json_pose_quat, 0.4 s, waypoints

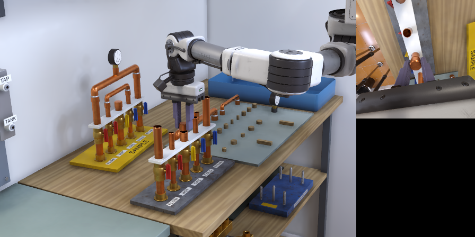R 623 238 181, 0 0 -100, 100 0 0, 25. Base. Camera -157 1541 756, 49 -80 -34, -86 -51 -4
{"arm": {"position": [0.623, 0.238, 0.181], "rotation": [0.001, -0.707, -0.707, -0.001], "gripper": 0.025}, "base": [0.000, 0.000, 0.000]}

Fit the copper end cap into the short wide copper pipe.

{"arm": {"position": [0.623, 0.238, 0.166], "gripper": 0.000}}
